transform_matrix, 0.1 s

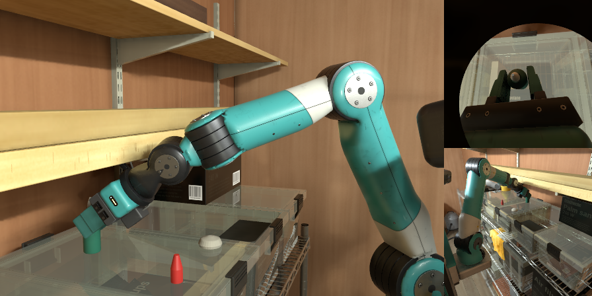R 753 115 209, 79 11 -60, 13 -99 0, 33. Camera 295 678 413, 35 -93 -11, -93 -36 0
matrix: 0.597 0.132 0.791 0.753 0.078 -0.991 0.106 0.115 0.798 -0.002 -0.602 0.209; gripper: 0.033

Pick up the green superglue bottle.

matrix: 0.599 0.132 0.790 0.753 0.079 -0.991 0.106 0.115 0.797 -0.001 -0.604 0.210; gripper: 0.025
